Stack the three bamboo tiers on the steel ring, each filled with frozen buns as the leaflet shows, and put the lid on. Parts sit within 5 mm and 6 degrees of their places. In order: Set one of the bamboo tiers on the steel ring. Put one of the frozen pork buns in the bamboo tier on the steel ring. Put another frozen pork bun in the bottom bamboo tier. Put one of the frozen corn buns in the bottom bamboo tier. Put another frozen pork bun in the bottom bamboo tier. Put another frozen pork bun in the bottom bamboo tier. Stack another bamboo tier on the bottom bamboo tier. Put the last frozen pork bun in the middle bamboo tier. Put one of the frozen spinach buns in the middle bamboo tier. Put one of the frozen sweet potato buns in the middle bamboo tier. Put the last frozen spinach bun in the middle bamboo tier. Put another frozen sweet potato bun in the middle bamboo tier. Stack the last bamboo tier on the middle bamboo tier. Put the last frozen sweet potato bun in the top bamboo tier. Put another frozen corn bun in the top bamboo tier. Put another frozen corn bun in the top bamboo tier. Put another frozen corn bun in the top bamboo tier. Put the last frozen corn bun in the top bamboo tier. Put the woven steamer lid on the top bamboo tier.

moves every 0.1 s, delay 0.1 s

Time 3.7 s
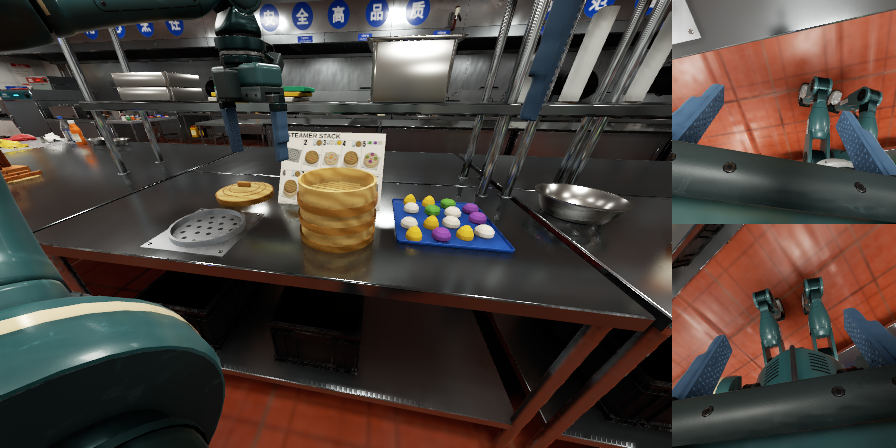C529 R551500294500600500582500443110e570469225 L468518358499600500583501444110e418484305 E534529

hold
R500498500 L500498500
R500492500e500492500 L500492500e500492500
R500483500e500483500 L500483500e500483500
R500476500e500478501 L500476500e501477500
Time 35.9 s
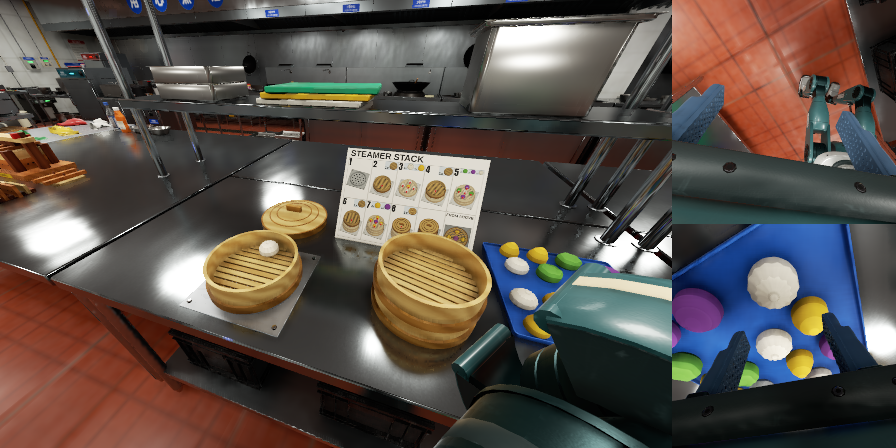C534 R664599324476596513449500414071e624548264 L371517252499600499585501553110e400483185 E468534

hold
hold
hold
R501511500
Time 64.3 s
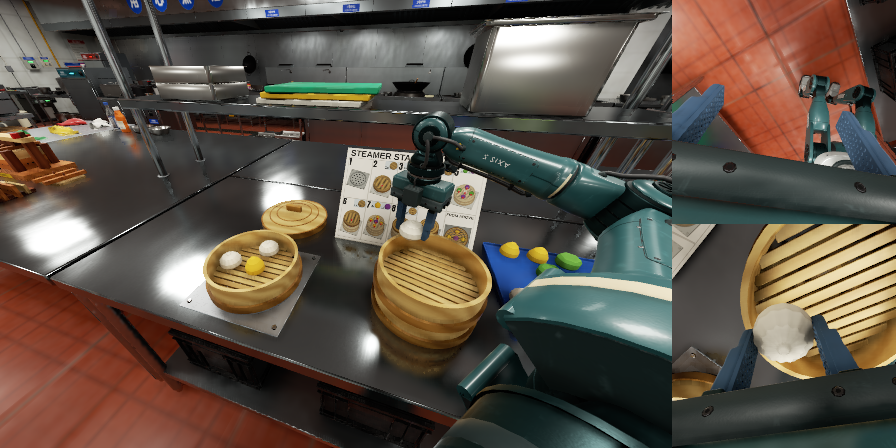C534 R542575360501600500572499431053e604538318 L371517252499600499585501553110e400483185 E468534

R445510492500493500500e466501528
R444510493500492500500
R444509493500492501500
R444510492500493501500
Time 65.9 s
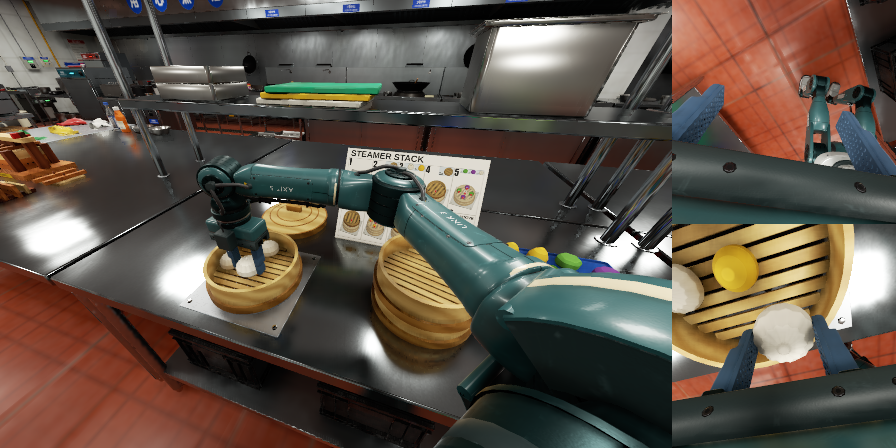C534 R450591348501600500595499467053e526541341 L371517252499600499585501553110e400483185 E468534

R478504498500497501500
R489502500
hold
R500499500
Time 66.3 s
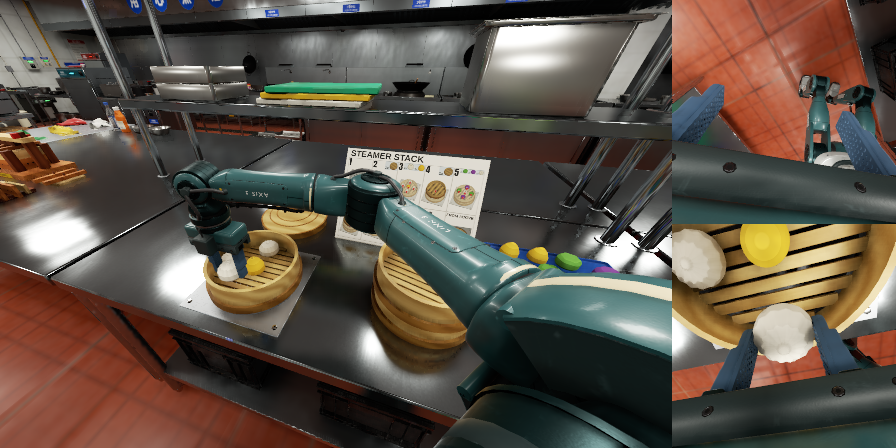C534 R442592347500600500596500471053e516542337 L371517252499600499585501553110e400483185 E468534

hold
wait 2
R500508500
R500518501
R500525501
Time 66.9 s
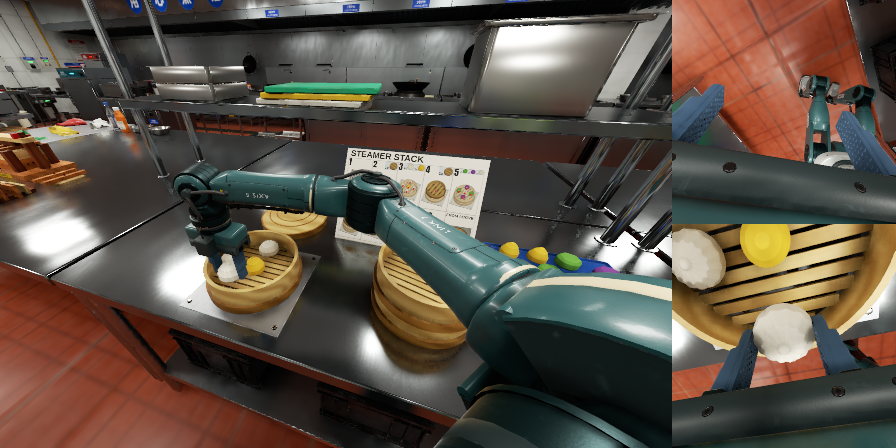C534 R442594347500600500596500471053e516542337 L371517252499600499585501553110e400483185 E468534

R500526500
R500522500
R500516500
R500510500
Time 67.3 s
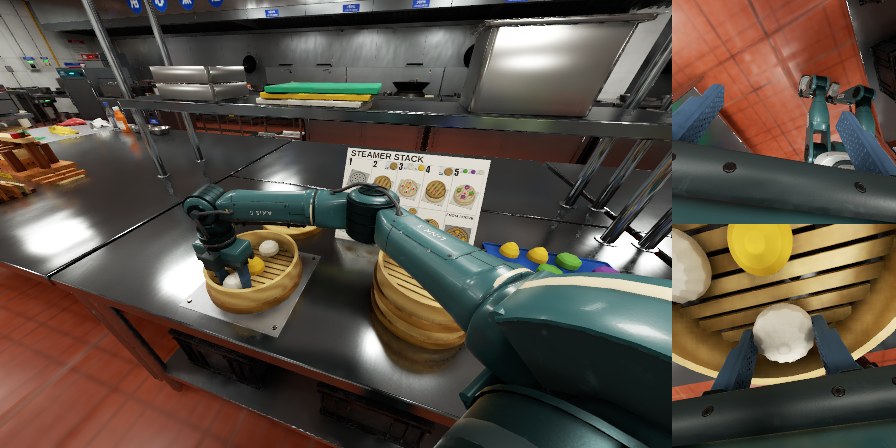C534 R442604347500600500596500471053e516547337 L371517252499600499585501553110e400483185 E468534

R500508500500500500515
R500504500
hold
hold
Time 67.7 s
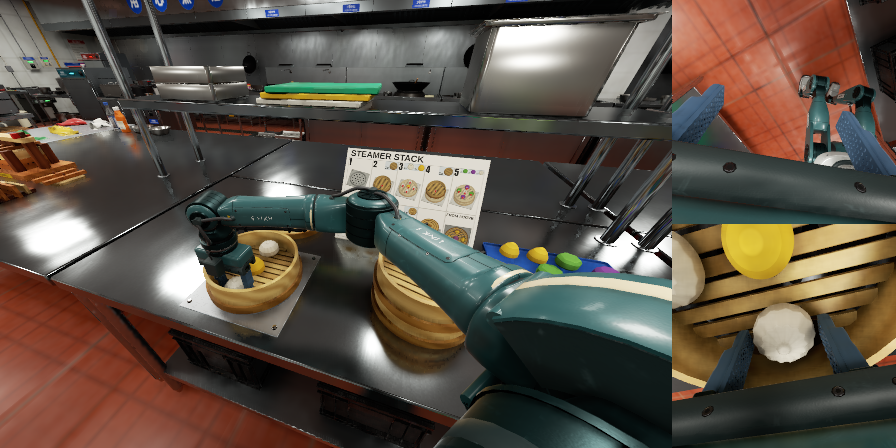C534 R442607347500600500596500471067e516549336 L371517252499600499585501553110e400483185 E468534

hold
hold
R500489500
R502476501
R508464502
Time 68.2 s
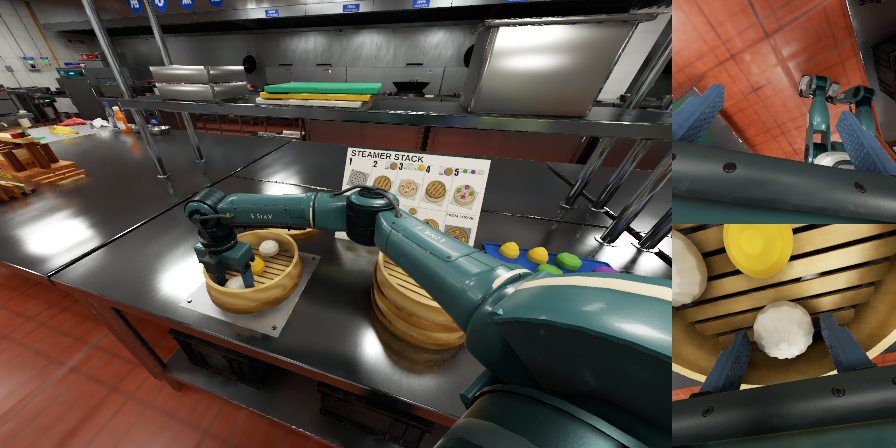C534 R442604347500600500596500471068e516548337 L371517252499600499585501553110e400483185 E468534

R517461503500500499504
R533468507500503499500
R547480510500507500500
R555489512500508500500
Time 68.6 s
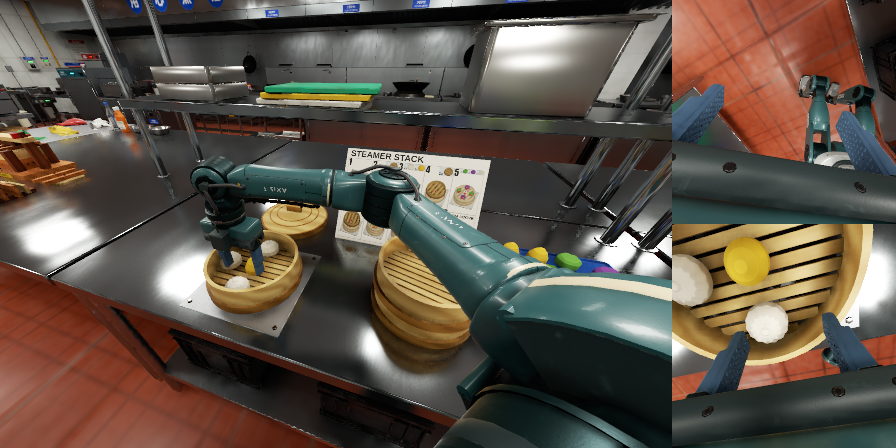C534 R452590349500600501595500468072e524541340 L371517252499600499585501553110e400483185 E468534

R556491511500508500500
R556492511499507499500
R556492512499507499500
R557492512499507499500
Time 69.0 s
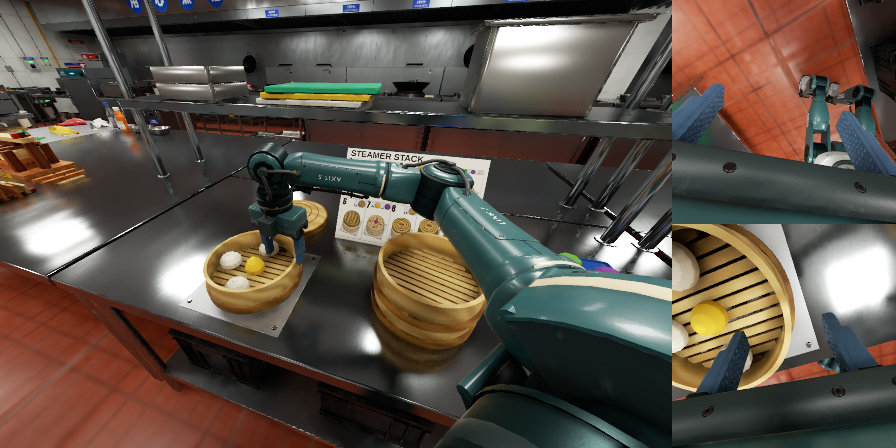C534 R472586353500600501591500459072e546540343 L371517252499600499585501553110e400483185 E468534

R557492511500507500500
R556492511500507500500
R556492512500507500500
R556492512499506499500
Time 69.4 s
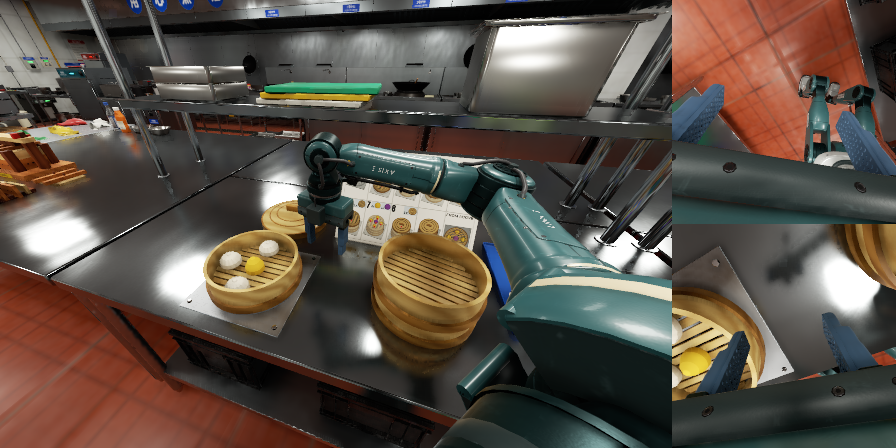C534 R499582359500600501586500449072e568539341 L371517252499600499585501553110e400483185 E468534

R556492512499506499500
R555492511500507499500
R556492511500507500500
R555493511500507500500
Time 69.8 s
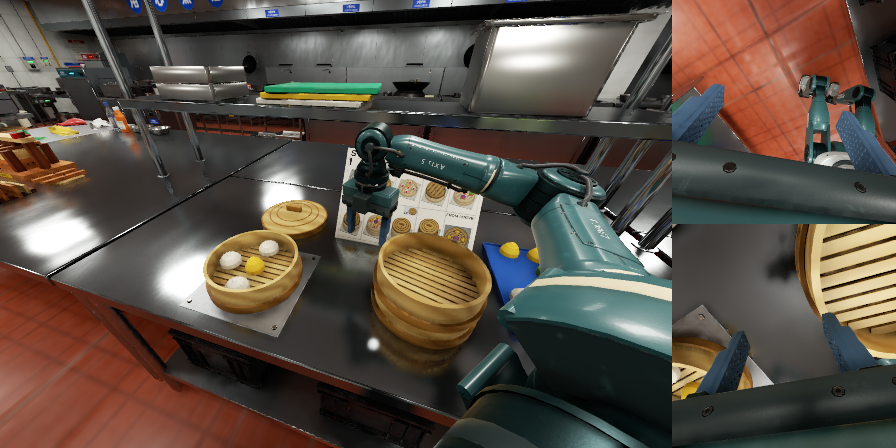C534 R522579363501600500581500441072e586539333 L371517252499600499585501553110e400483185 E468534

R556494510500507500500
R556495507500507499500
R557497504500507499500
R557500501500507500500
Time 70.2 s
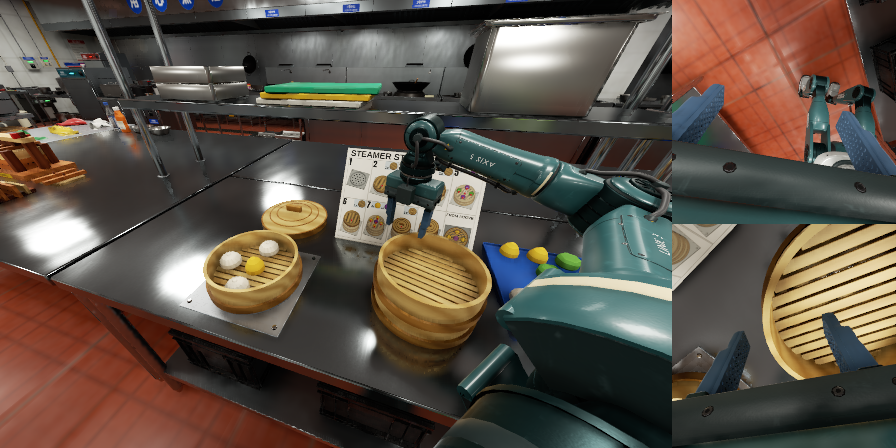C534 R546576367501600500574500433072e601538322 L371517252499600499585501553110e400483185 E468534

R558502498500507500500
R557505495500507500500
R556507492500507499500
R554510488500507499500e520500465
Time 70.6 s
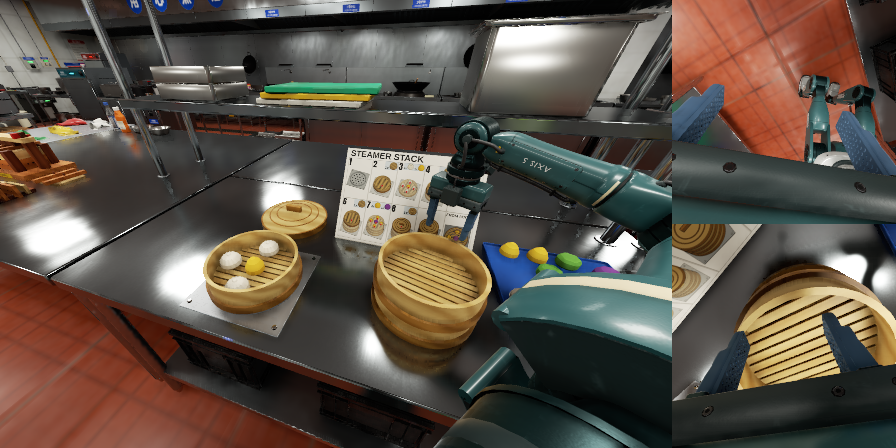C534 R567577366500600500568500427072e612537308 L371517252499600499585501553110e400483185 E468534

R555512485500507500500e519501463
R553513484500507500500e516501462
R553514483500507500500e513499464
R552515482500507499500e510500467
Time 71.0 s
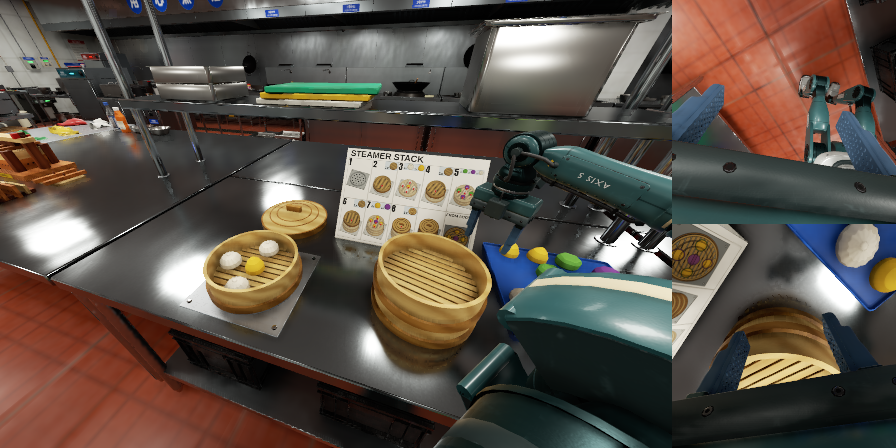C534 R593583359501600500559500419072e620537292 L371517252499600499585501553110e400483185 E468534

R552514483500507500500
R553514483500507500500
R553515482500507500500
R552514482500506499500e503500479
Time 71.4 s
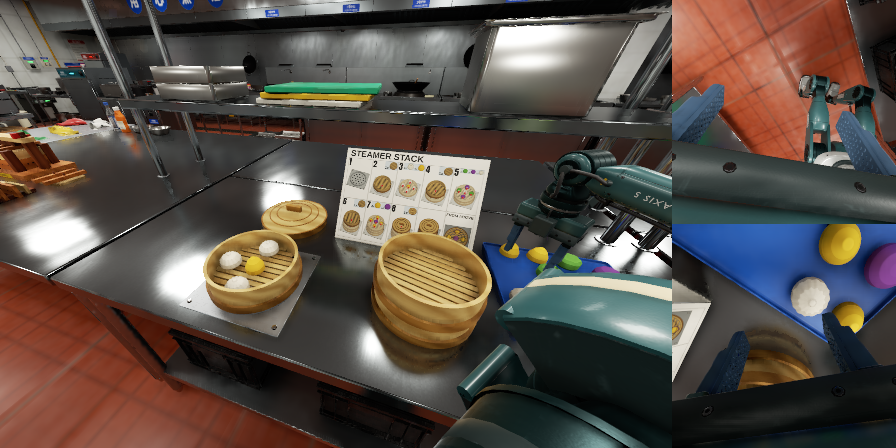C534 R615589352500600500551500414072e623537278 L371517252499600499585501553110e400483185 E468534

R552514482500507499500e502502481
R553514482500507500500e501502484
R553514482500507500500e501503489
R548513484500506499500e501505494
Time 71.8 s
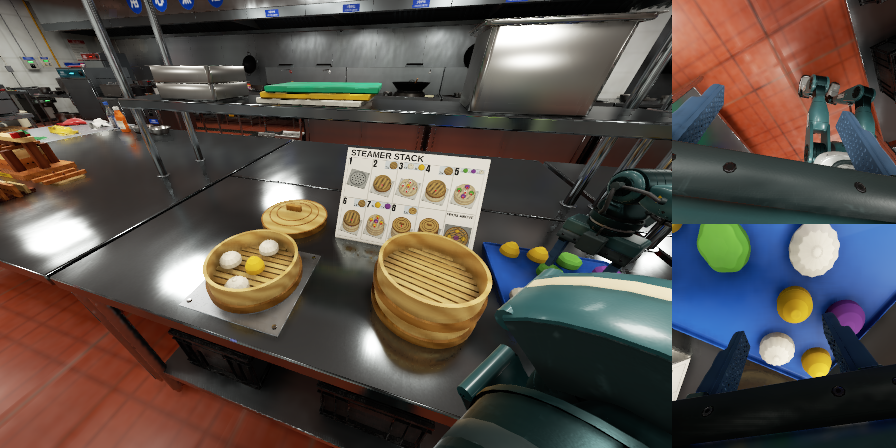C534 R634593345501600500543500410072e624537270 L371516252499600500585501553110e400482185 E468534

R540511487500505499500e500503498
R531509490500504499500
R521506493
R510503497500501500500
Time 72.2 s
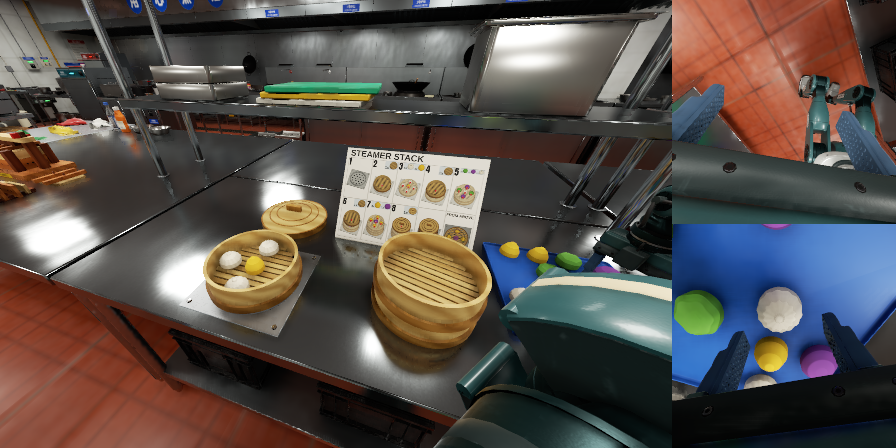C534 R652598339501600500536499407072e624538269 L371517252499600499585501553110e400483185 E468534

hold
hold
hold
R496509503
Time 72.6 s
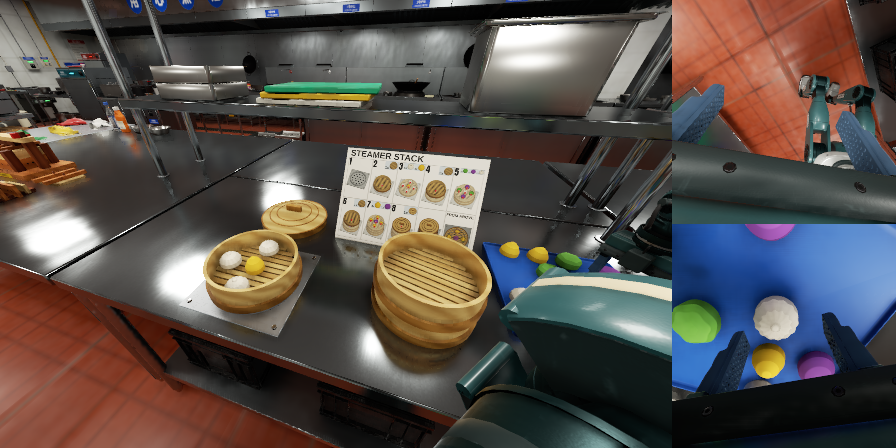C534 R654599338501600500535499406072e624538269 L371517252499600499585501553110e400483185 E468534

R492520506
R491528506
R495528504
R498522501
